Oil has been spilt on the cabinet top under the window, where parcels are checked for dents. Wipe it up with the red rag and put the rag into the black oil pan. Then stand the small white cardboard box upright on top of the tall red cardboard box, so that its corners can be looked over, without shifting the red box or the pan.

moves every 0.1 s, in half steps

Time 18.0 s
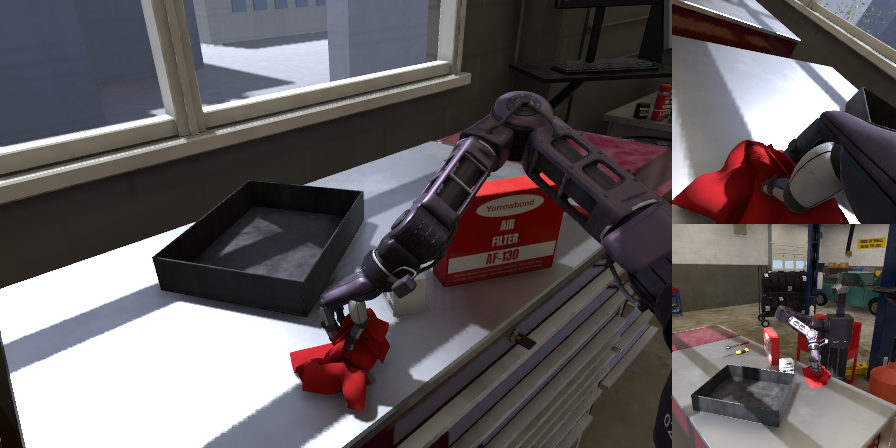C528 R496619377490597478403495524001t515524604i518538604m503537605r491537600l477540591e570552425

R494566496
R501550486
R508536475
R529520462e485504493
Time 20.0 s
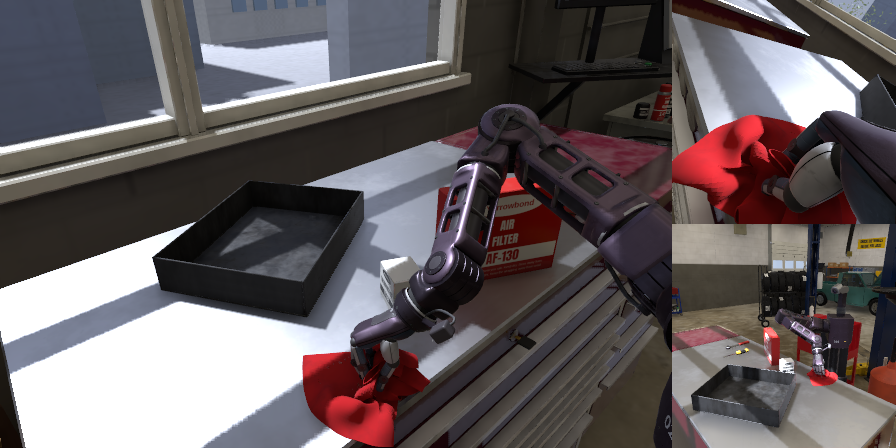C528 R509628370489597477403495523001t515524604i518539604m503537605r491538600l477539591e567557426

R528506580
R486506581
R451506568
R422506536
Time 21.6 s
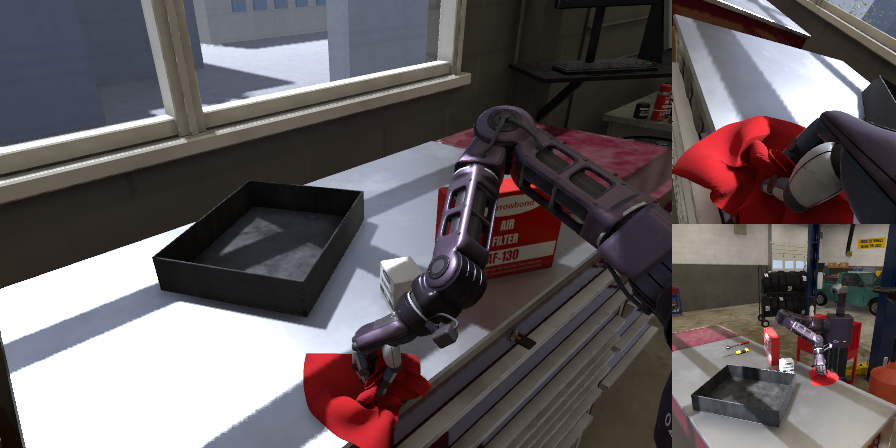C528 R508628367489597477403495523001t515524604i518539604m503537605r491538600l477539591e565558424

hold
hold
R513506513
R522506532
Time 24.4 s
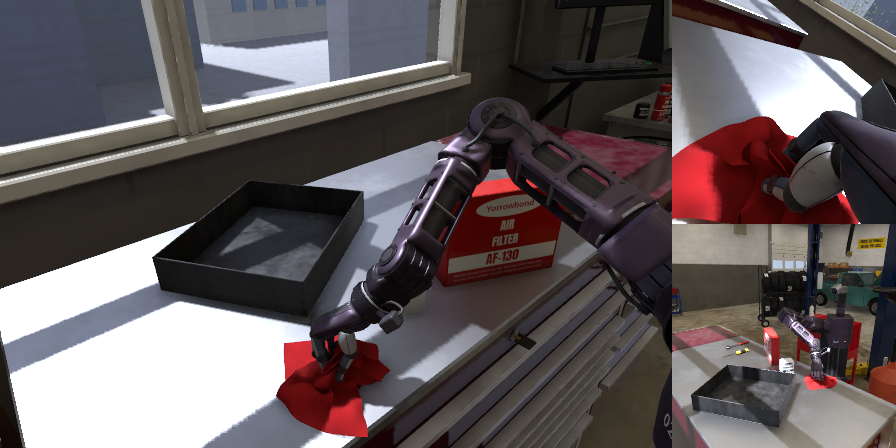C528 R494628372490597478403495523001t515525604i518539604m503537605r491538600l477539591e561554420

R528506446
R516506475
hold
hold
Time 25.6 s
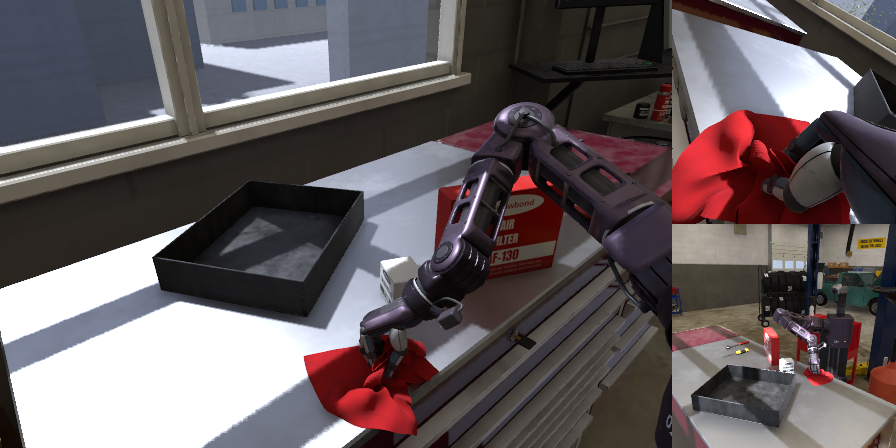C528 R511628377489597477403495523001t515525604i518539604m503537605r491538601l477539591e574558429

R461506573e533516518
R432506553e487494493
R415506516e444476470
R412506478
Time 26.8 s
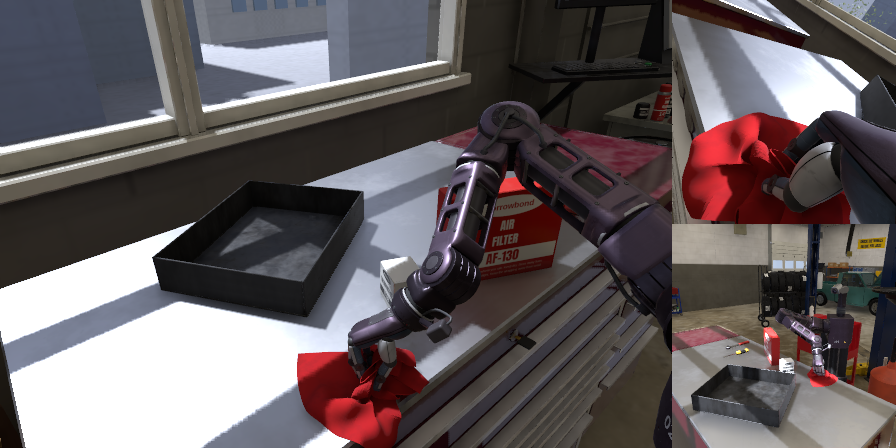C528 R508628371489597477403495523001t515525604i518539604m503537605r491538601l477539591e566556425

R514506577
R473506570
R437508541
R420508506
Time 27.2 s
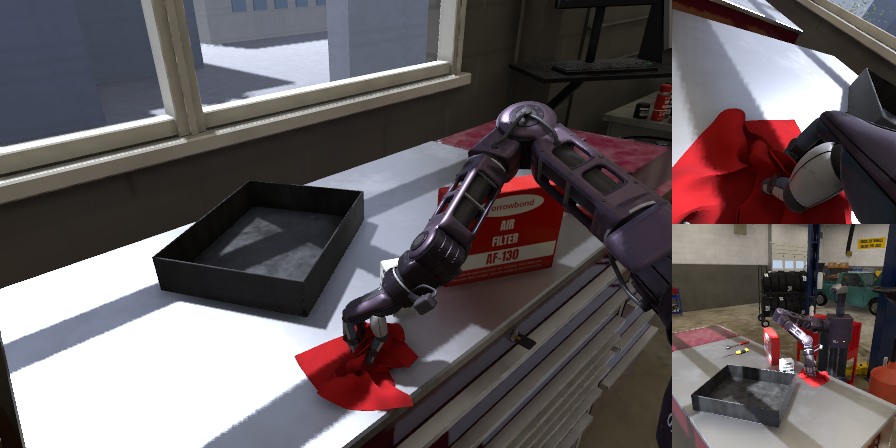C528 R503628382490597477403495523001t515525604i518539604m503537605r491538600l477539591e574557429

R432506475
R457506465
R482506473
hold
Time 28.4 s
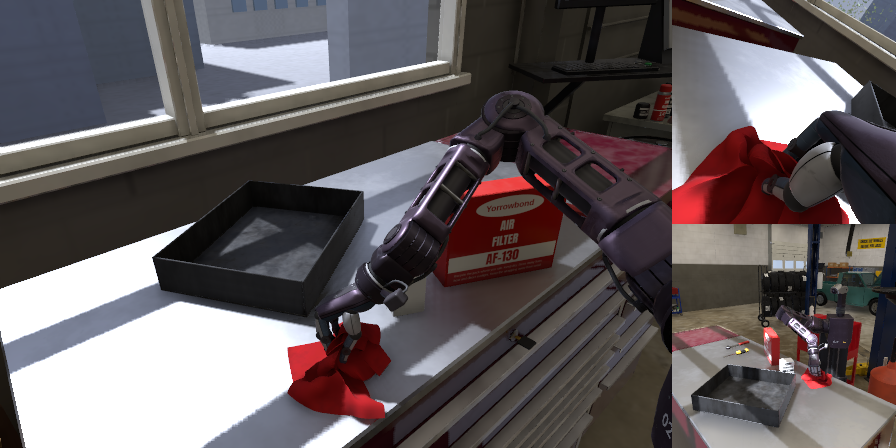C528 R495620378490597477403496524001t515525604i518539604m503538605r491537600l477539591e567552423

R501392516502504504500
R498388528504508504500
R497392540506512504500
R492392549508514505500
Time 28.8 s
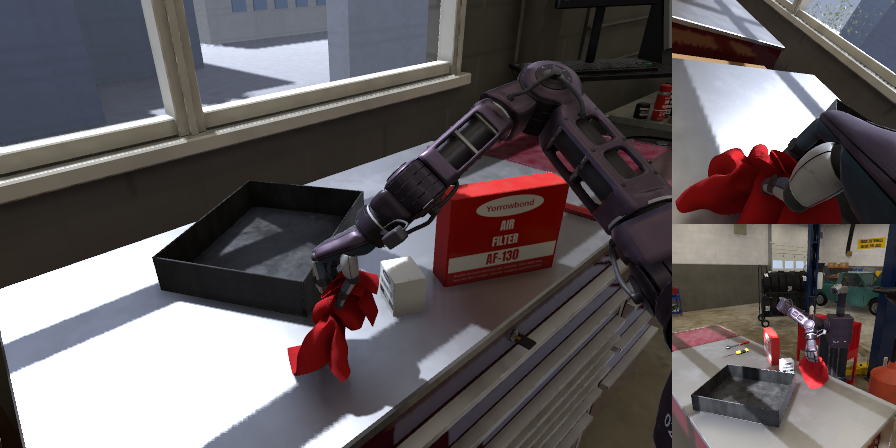C528 R494599384486597481405492529001t515525604i518539604m503538605r491537600l477539591e576541422

R492396553508514505500e542480501
R488400557509514507500
R483410567509514507500
R476424580511516507500
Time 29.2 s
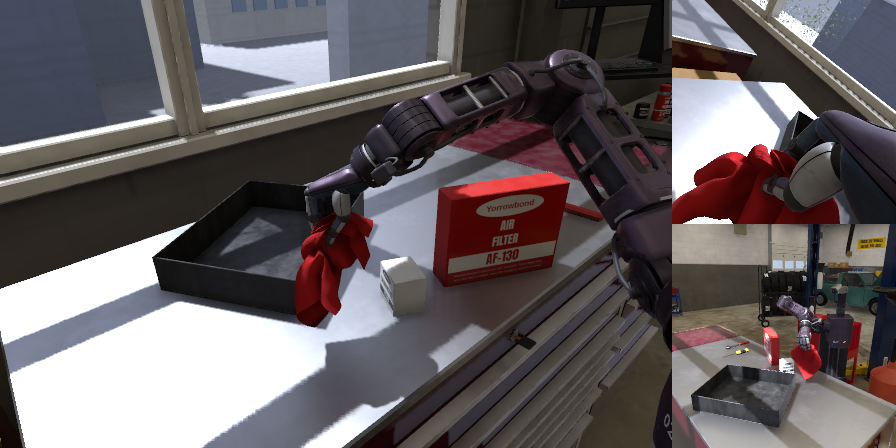C528 R491580398480597488408486538001t515525604i518539605m503538605r491537600l477539591e583537421

R469448591511516507500
R461468599511516507500
R456488604511516507500
R452498606509516507500
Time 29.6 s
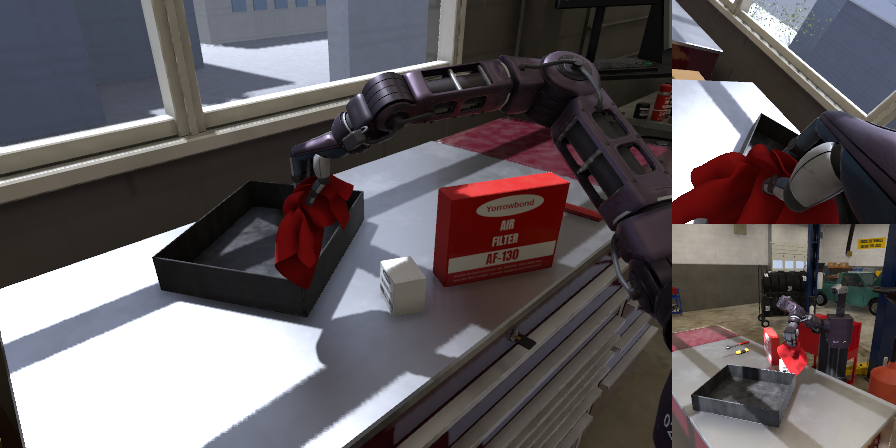C528 R483574418475597496414479546001t515525604i518539605m503538605r491537600l477539591e582538421

R452504604509516507500
R454506604511516509500
R453508602511516509500
R453514602511514507500
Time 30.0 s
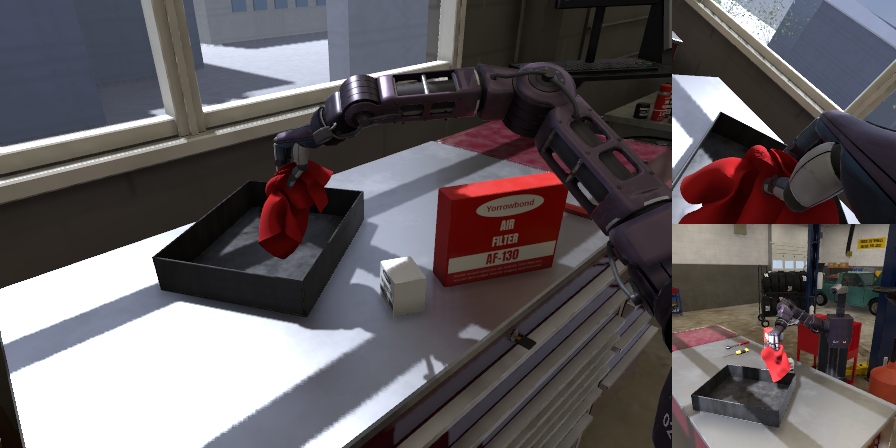C528 R473575439470595504420472553001t514525604i518539605m503538606r491538600l477539591e574541421

R457532593509512507500i496476485
R462554581507512508500
R472580558506510506500
R483596537
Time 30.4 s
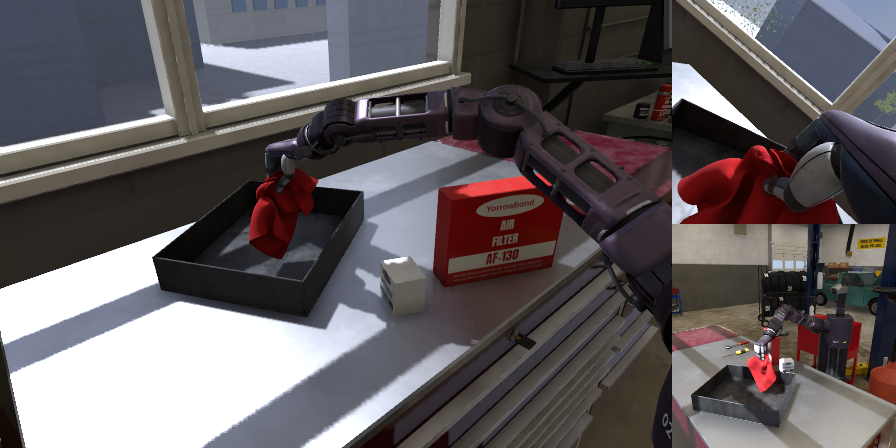C528 R466587455468594510425468558001t514525604i518539605m503538606r491538600l477539591e565549420

R491604517e481546511
R497608508e485546511
R500606504e484542507
R500598502e482542503
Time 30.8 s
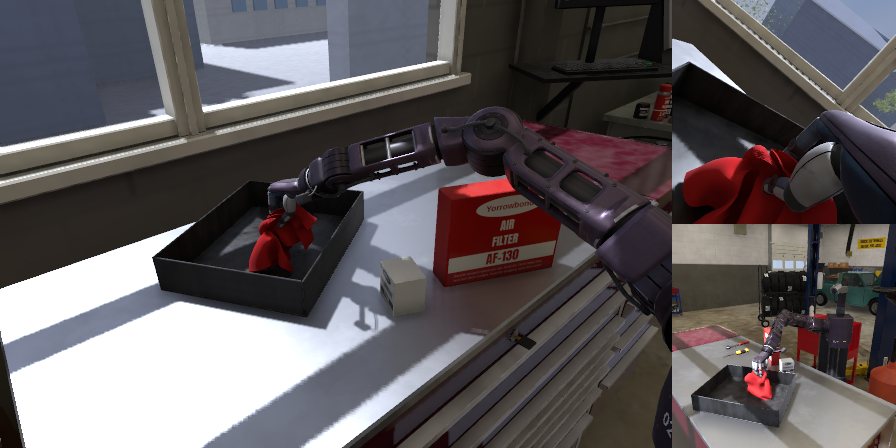C528 R465609457467594511425467558001t514525604i518539605m503538606r491538600l477539591e561557422

R500576500
R500552498
R502526498
hold
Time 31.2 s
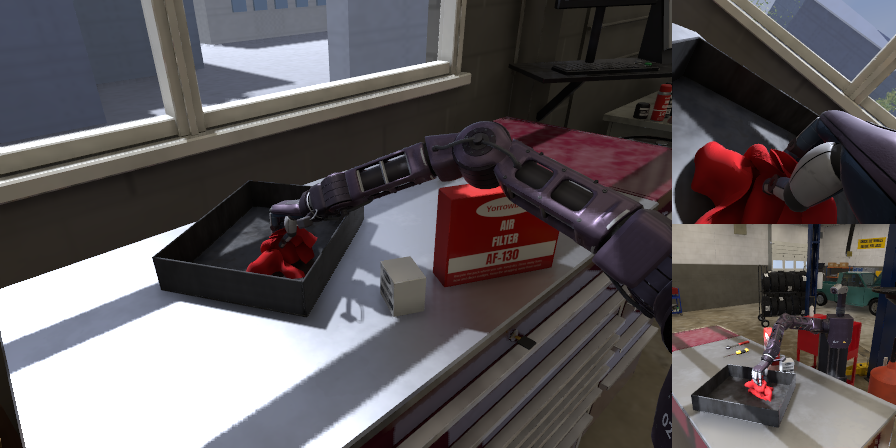C528 R464618458467594511425467558001t514525604i518539605m503538606r491538600l477539591e558563422

hold
hold
hold
hold
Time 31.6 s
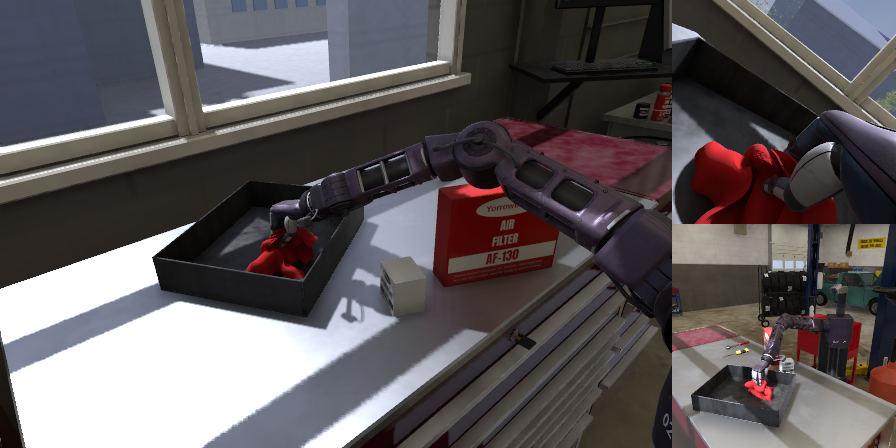C528 R465618458467594511425467558001t514525604i518539605m503538606r491538600l477539591e558563422

R504496496
hold
hold
hold
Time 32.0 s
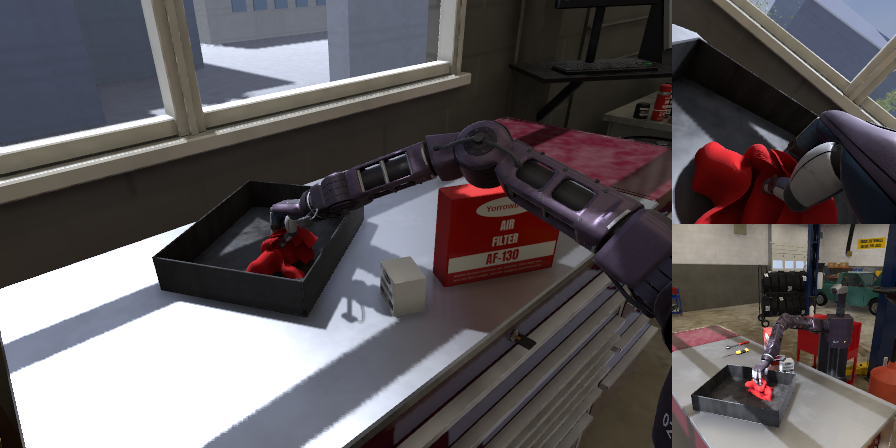C528 R465618458467594511425467558001t514525604i518539605m503538606r491538600l477539591e558562422

hold
Rt504539479i497483491m502488492
Rt501522494i500502500m500501499r499504501l499501501
Rt497486503i501529503m499530503r497523505l494512503
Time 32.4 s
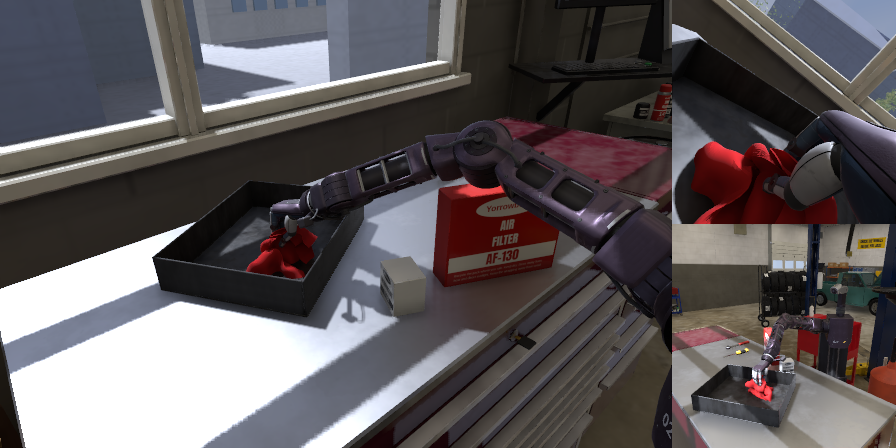C528 R465618458467594511425467558002t515528604i518543606m503541606r490540601l476540592e558562422

Rt497455494i501556494m499555495r497551500l491534500
Rt498444488i501563484m500562487r498560491l494553488
Rt499458486i498542484m502547482r500549485l502552477
Rt500477486m502524487r502526487
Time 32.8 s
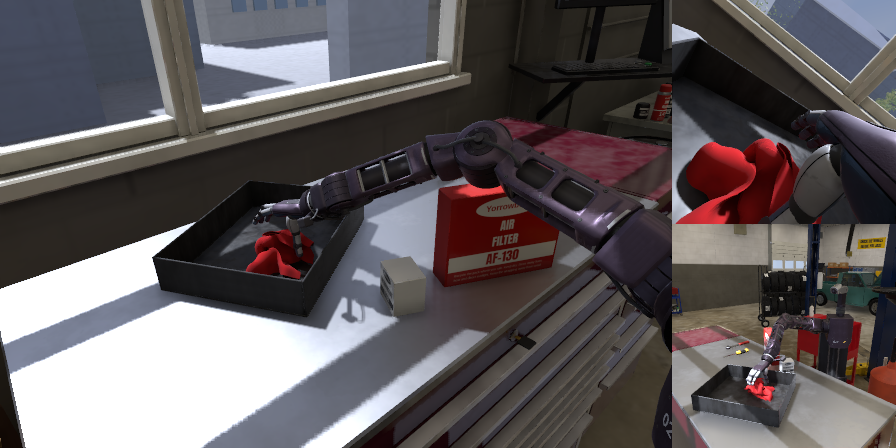C528 R465618458467594511425467558081t512476595i518605594m503606595r488603594l471596580e558562422

R504498496500500502500t500491492i499507494l502514487
Rm500502498r501506496l502506493
Rl501504495
hold
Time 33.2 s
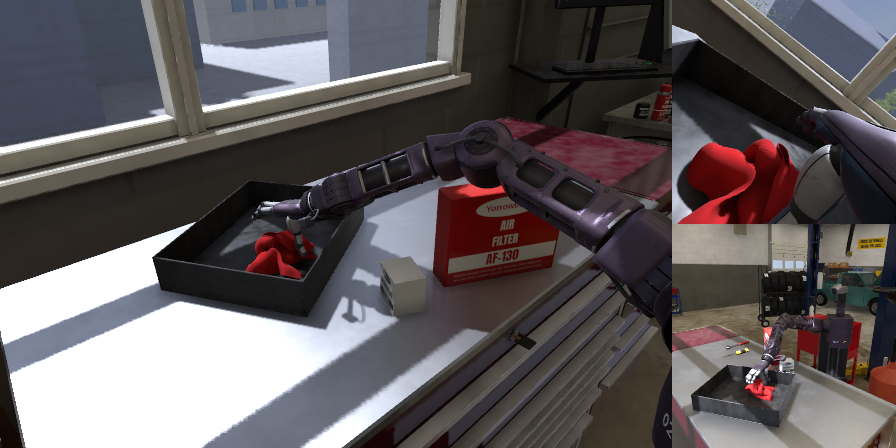C528 R465618458466594511425467558081t512469589i518610590m503611591r489611588l474604571e559562422

R502488496t500506506i500488509m500488509r500487509l502495505
R502470496t500512509l502491509
R504444494t500511509i500488509m500488509r500491506l502495505
R509420489500502498500i500495503r500496503l500496503
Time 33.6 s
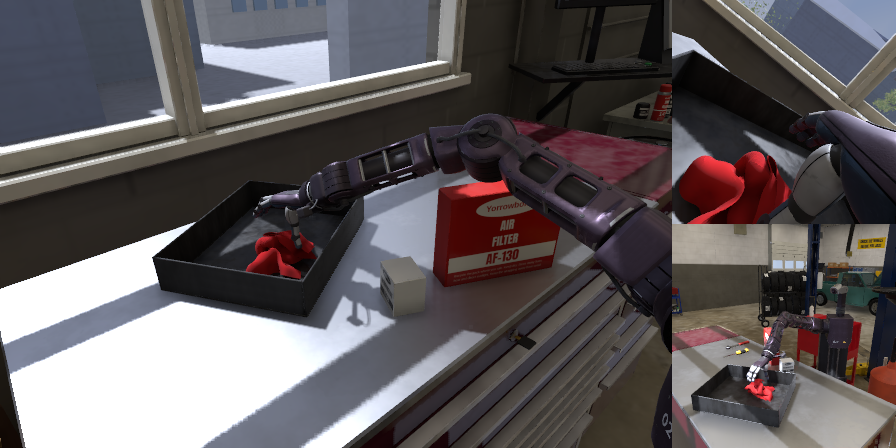C528 R465611457466594511426467558081t512480598i518598599m503598600r489599597l477595580e560560422

R526414474498508496500i500499500m500499500
R551426452491516493500t501507502i500492503m500495501
R573450432485524491500t500498498i500500501m500499500
R586470421481528489500t500501500i500501500m500501500e567456511
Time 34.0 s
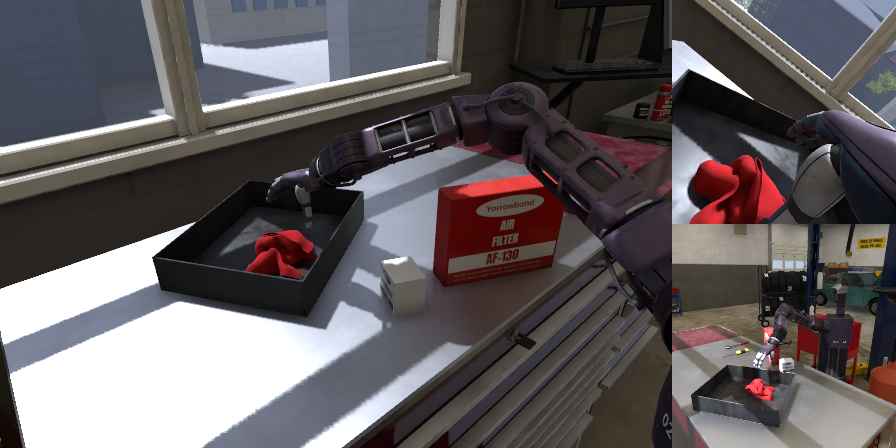C528 R475598448472596508432474568081t513483599i518595601m503595601r489598598l477592583e568548422

R592486419481532489500t500512504i500496501m500497501e563468511
R592496421481532489500t500500501i500501500m500501500
R595498423481532491500t500505502i500496502m500498501
R601500426481532491500t500492497i500504499m500503499l499503498
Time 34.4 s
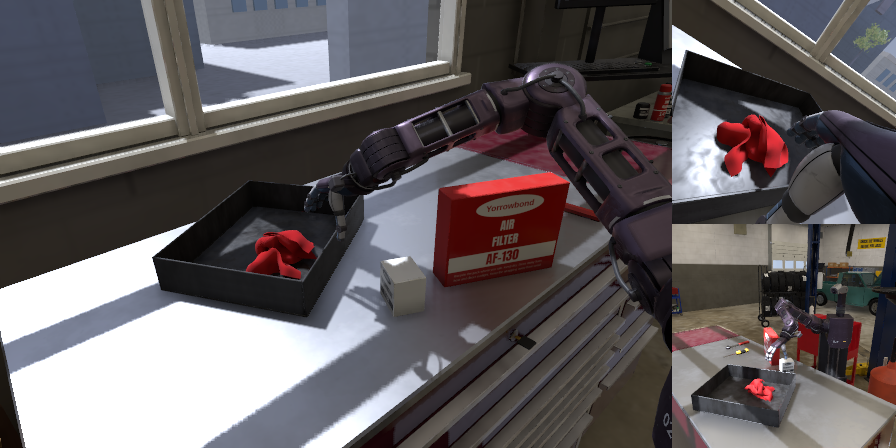C528 R494597433478597502447487584081t513487602i518594601m503595602r489598598l477593582e580542424

R604504436486532495500i500502499
R608514446490532497500e556476496
R603524456496530500500t500498499l500501499e549460482
R597534461498528502500e538452471
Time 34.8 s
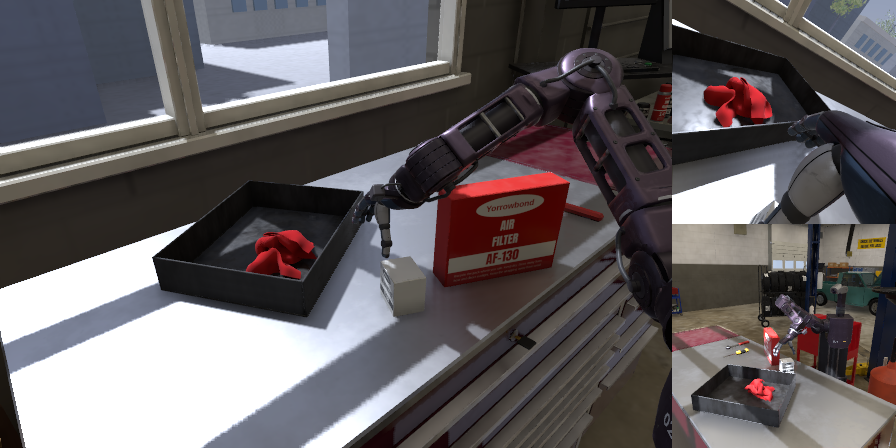C528 R514600423478597501466492594081t513482599i518597600m503597601r489598598l476595581e591537423

R582534466500524502500e524460474
R560528473500518500500e515478485
R537516485500512500500e508492495
R516508493e504500500
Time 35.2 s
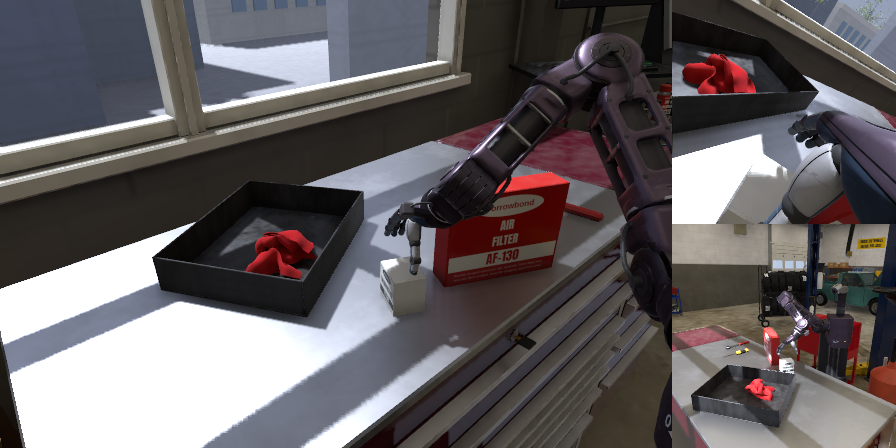C528 R525604419477597503476491597081t513482599i518597600m503597601r489598598l476595580e595532420

hold
hold
hold
hold
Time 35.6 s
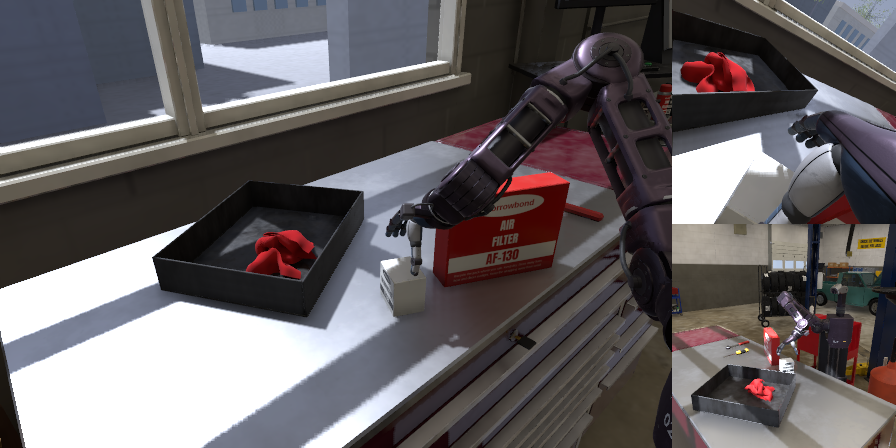C528 R525605419477597503477491597081t513482599i518597600m503597601r489598598l476595580e595532420

hold
R498500498
R498502498
hold
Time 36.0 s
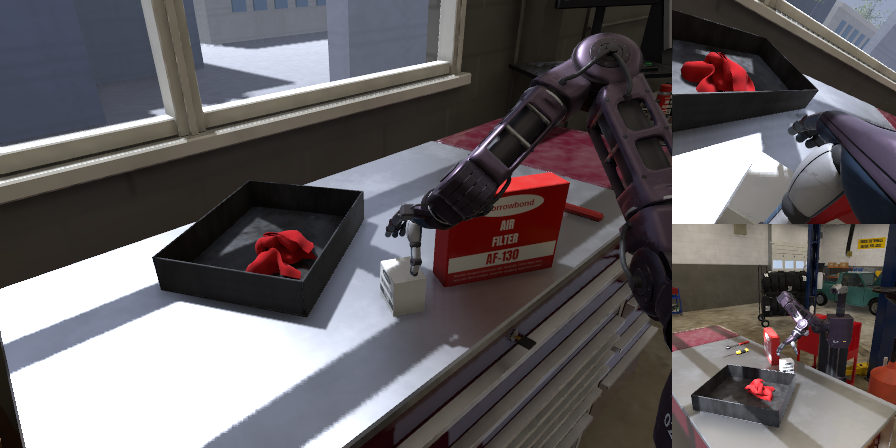C528 R525605419477597503477491597081t513482599i518597600m503597601r489598598l476595580e595532420

hold
hold
R500510498498500500500t500505503i500495503m500495503r500495503l500495504
R500524500496500500500
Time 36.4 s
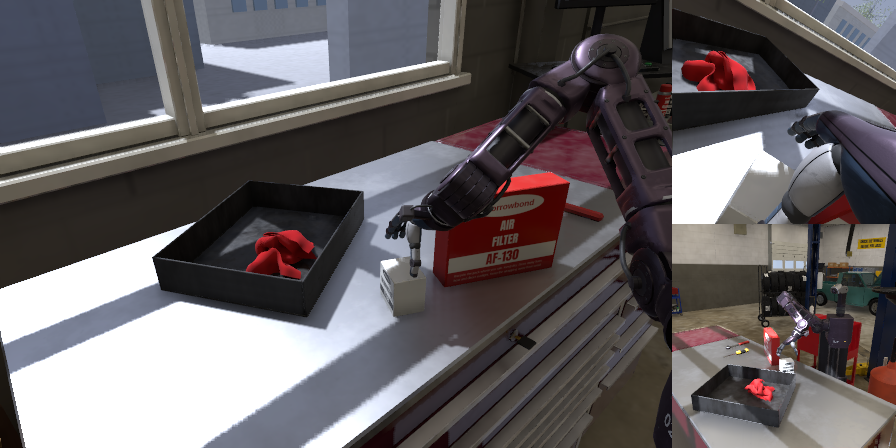C528 R525606419477597502477492597081t513484601i518595601m503595602r489596600l476593582e595533420

R498540502496500502500t500504502i500497502m500497502
R500546500496500502500t500511503i500493502m500496501
R500548498t500501500i500499500m500499500r500499500e479516508
R500546496e472502498
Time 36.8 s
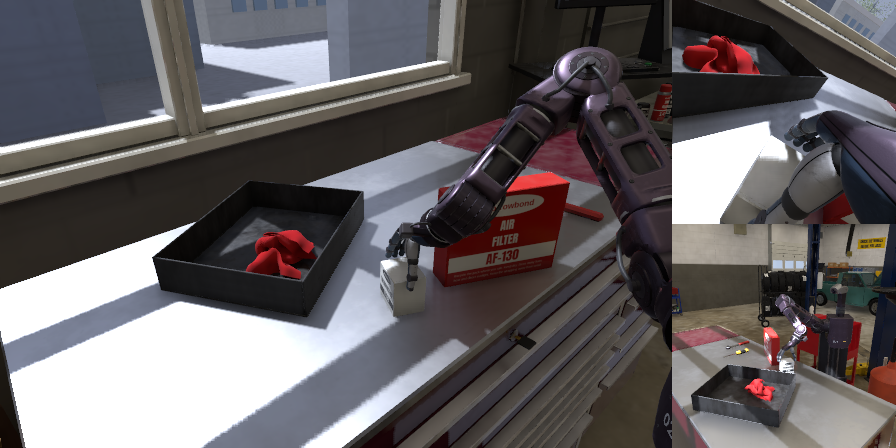C528 R525615420476597500477494597081t513491603i518590603m503592604r489593601l476590584e592537423

R500538496m500501500e472502496
R500530496
R502518498
hold
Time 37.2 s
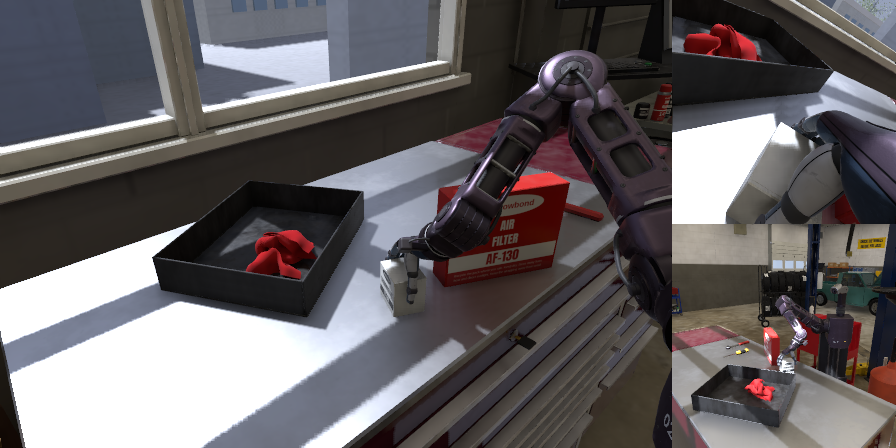C528 R525620420476597500477494597081t513487602i518592602m503593604r489592601l476590584e587538423

hold
hold
hold
Rt500510503m500489502r500488501l501489506
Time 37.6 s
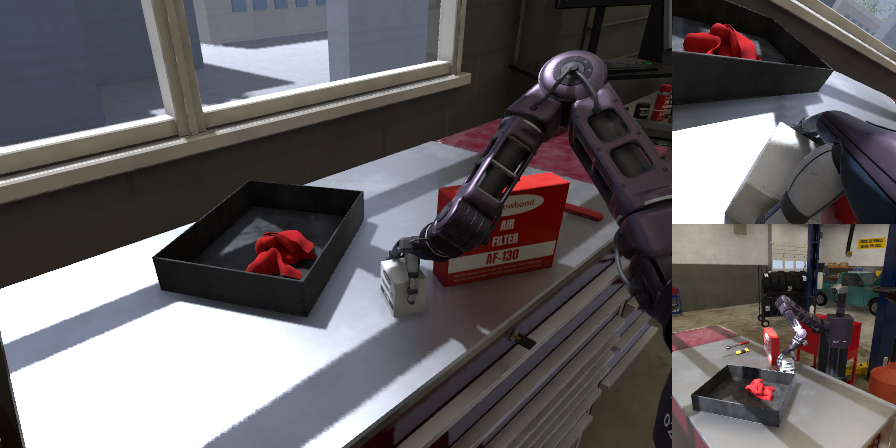C528 R525620420476597500477494597081t513487602i518592602m503592604r489592601l476590584e587538423

Rt500511503
Rm500490501r500488501
Rt500494498m500492500r500498500l500499501
Rt500502500i500495502m500499500r500501500l500502499
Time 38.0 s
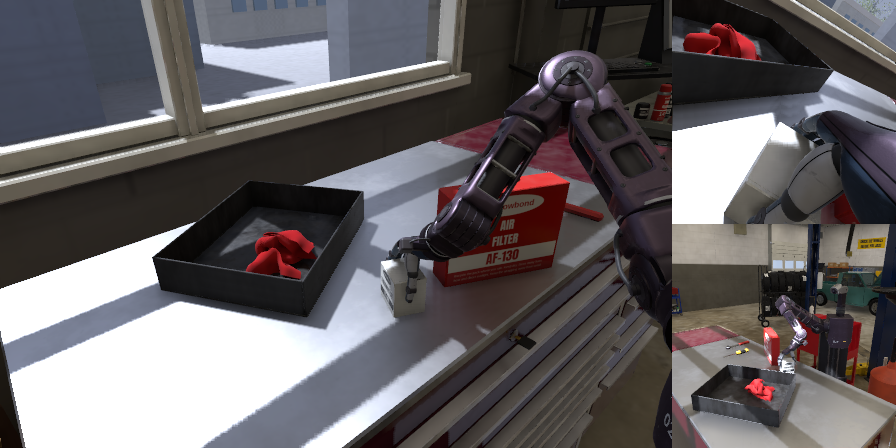C528 R525620420476597500477494597081t513491603i518592603m503581605r489582602l476581589e587538423

Rt499513502i499491503m500498501
Rt500525503i499488503m500498500l500503498
Rt500520502m500496500r500499501l500502499
Rt501522502i500484504m500489499r500496501l501497501
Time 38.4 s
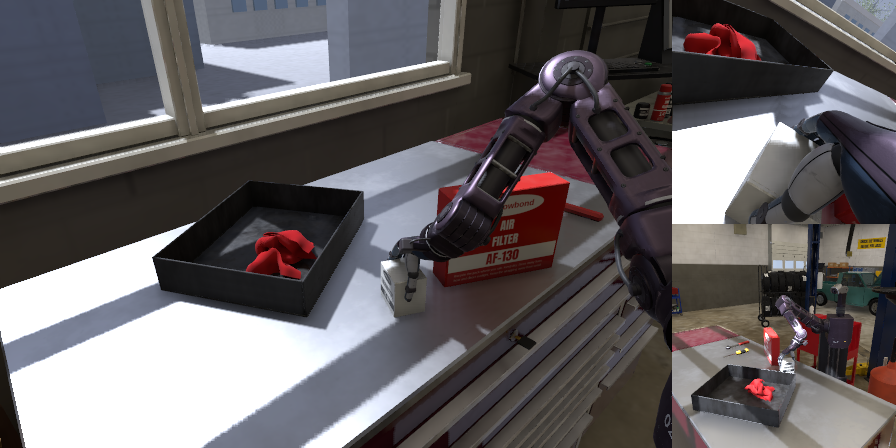C528 R525620420476597500477494597073t513499605i517588604m503582605r489583602l476582589e587538423

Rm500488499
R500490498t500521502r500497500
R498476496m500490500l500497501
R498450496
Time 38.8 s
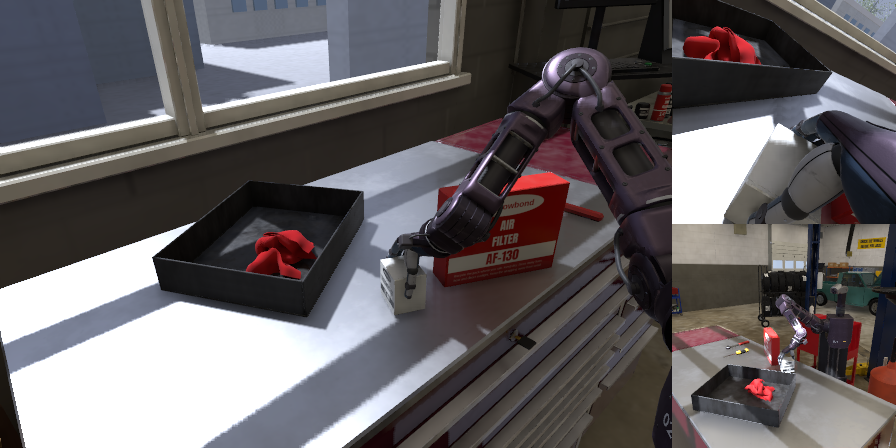C528 R525618420476597500477494597075t513497605i518588604m503580605r489581602l476578591e588537423

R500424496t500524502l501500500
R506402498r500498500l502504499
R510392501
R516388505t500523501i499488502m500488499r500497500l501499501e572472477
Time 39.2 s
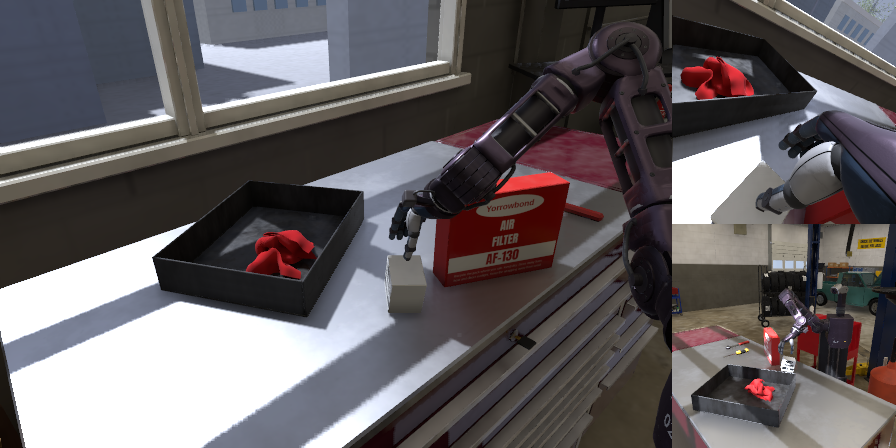C528 R526598420476597500477494597044t513516607i518574608m503572605r489580602l478580590e598529417

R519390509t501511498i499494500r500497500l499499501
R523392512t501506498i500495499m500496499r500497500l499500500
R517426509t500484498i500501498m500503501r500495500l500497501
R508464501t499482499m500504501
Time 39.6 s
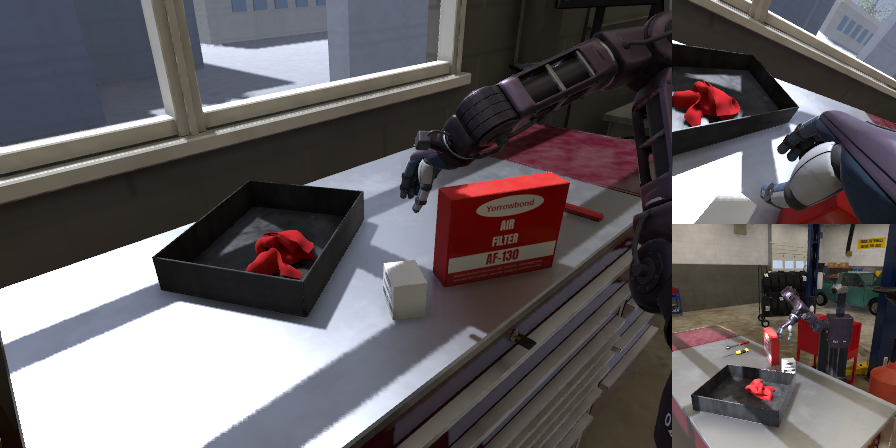C528 R530581423476597500477494597041t513516605i517570606m503570605r489576602l477577591e611525413

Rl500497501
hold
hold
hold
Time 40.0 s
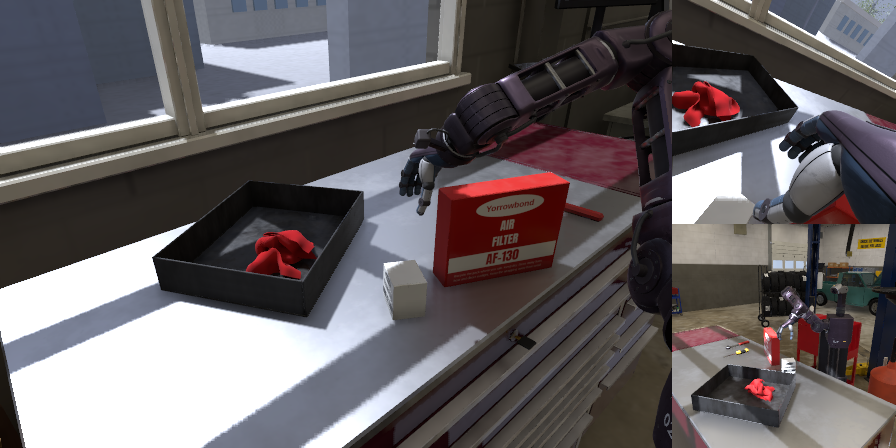C528 R530581423476597500477494597055t512506605i517573606m503573606r489574602l477575592e611525413

R500500496500498500500t500499500i500501500m500502500r500501500l500501500
R498508494504486496500t500488500i500513500m500513500r500513500l500510496
R495518492509472491500t500484499i500516499m500517500r500514500l500511495
R495526490513460487500
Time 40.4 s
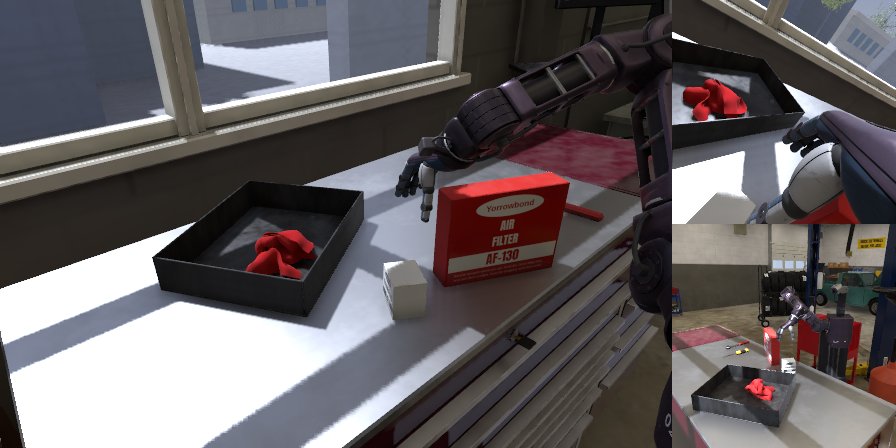C528 R530583422479598501465491593080t512493604i517587605m503586606r489586602l477584588e612527414

R495528490513452487500r500506500l500506497
R495530490513450485500r500503500
R493528488513452487500
R493528488515452485500
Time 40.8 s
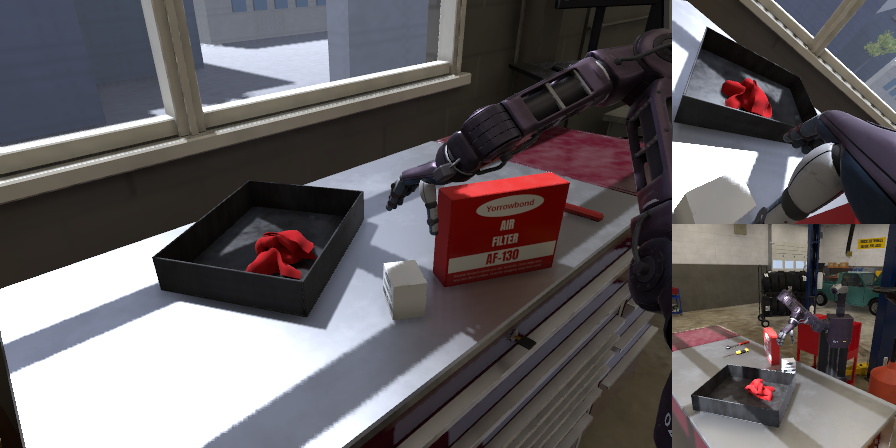C528 R529589421488599505435489575081t512490603i517588605m503590606r489590602l476588586e613532419

R493526488513452487500
R495528488513450485500
R495528488513452487500
R495528490515452485500e501514510
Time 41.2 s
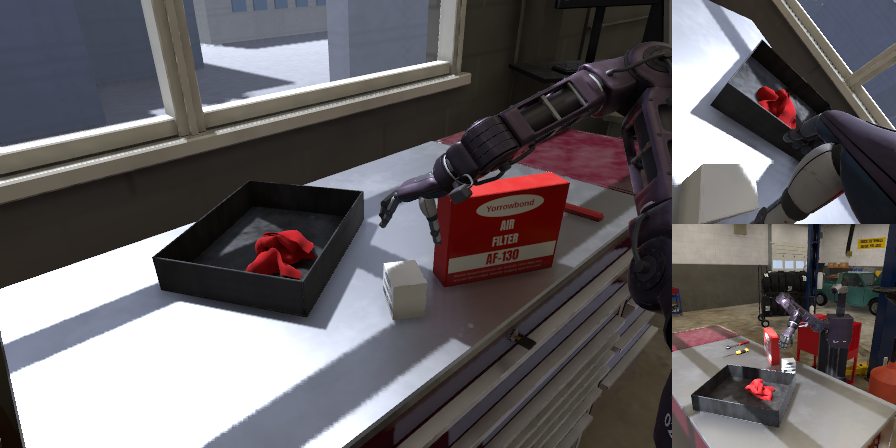C528 R528594419495599511413490548081t512490603i517588605m503590606r489590602l476588586e614536422

R495528488515452485500e499512510
R495528488513452485500e497512510
R495528488513452487500e495514510
R495530490513450487500
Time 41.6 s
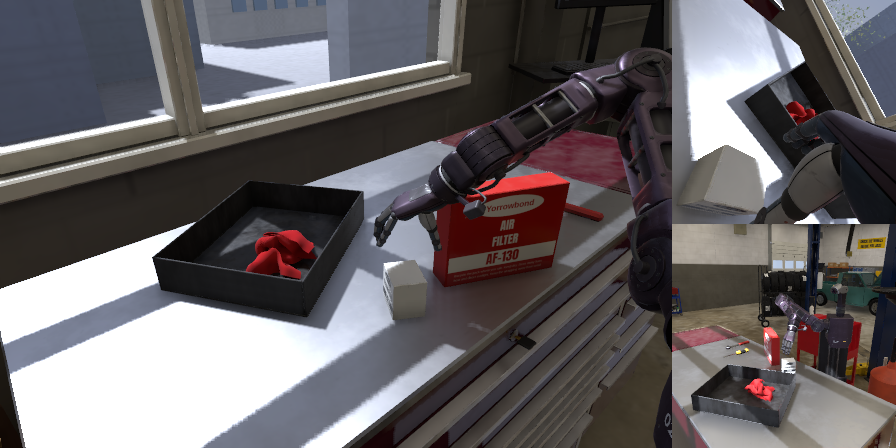C528 R527600418500598520401496516081t512490603i517588605m503590606r489590602l476588586e613538424

R495530488513452487500
R495526488511456487500
R495522490511464489500
R498514494508478493500
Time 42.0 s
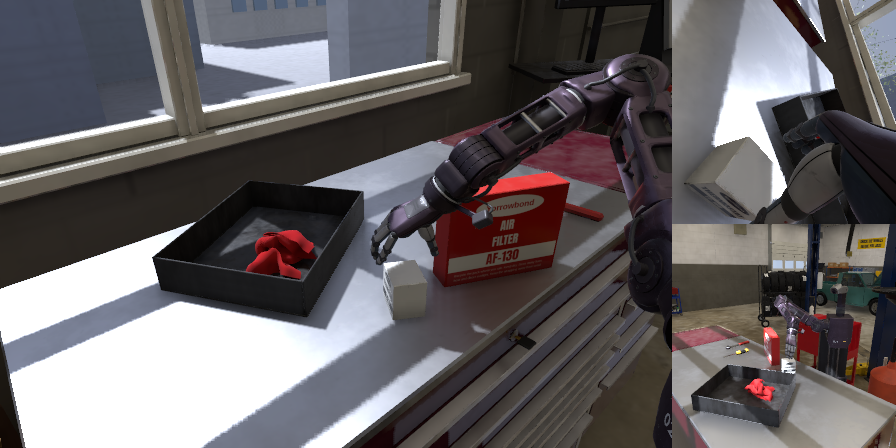C528 R527605417501596528401504488081t512490603i517588605m503590606r489590602l476588586e611541426

hold
R500500496
hold
hold
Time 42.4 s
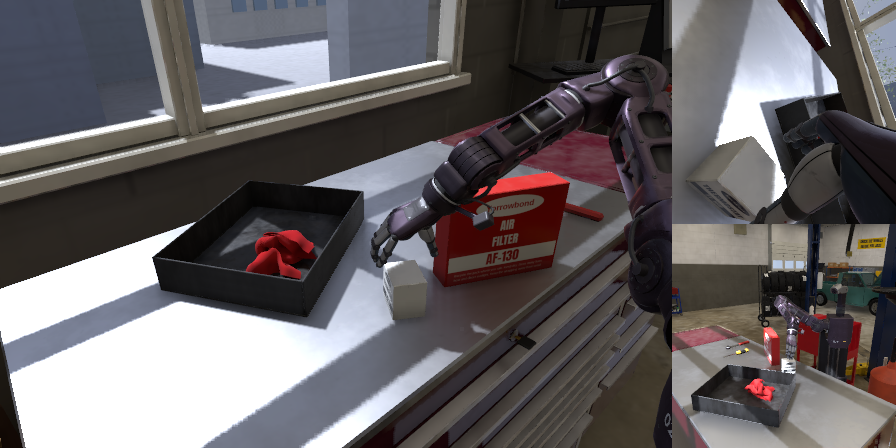C528 R527605417501596529401505486081t512490603i517588605m503590606r489590602l476588586e610541426

R500512496t500504501i500497501m500495500r500495500l500497502
R500526496498500500500
R500540498498500502500
R498544498498500502500t500508502i500498501m500501500
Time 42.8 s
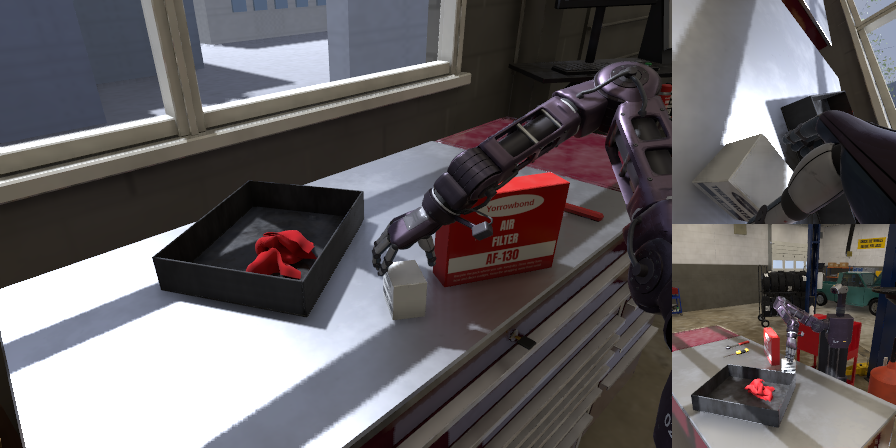C528 R527611416500596528401504486079t512494604i517585606m503585606r489585602l476585587e609543427

R500548498t500501501i501500500m500499500
R500544498t500499500
R500538496i500501499
R500530496
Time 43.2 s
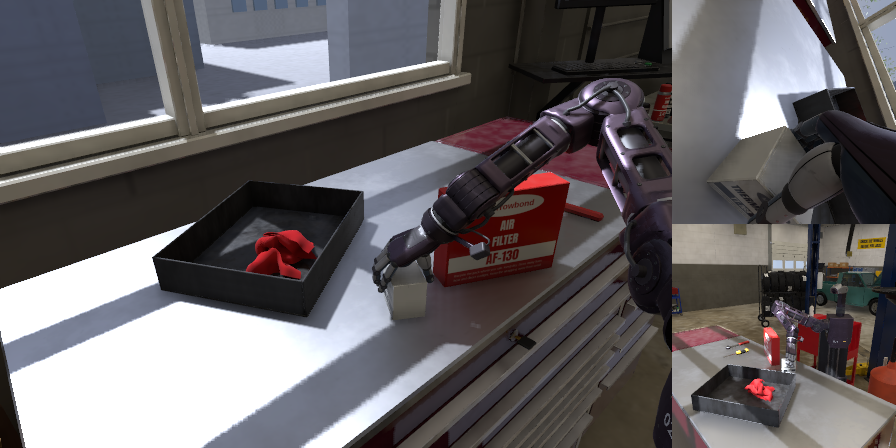C528 R527619416500596527401504486078t512494605i518584606m503585606r489585602l476585587e608550431

R500518496
hold
hold
hold
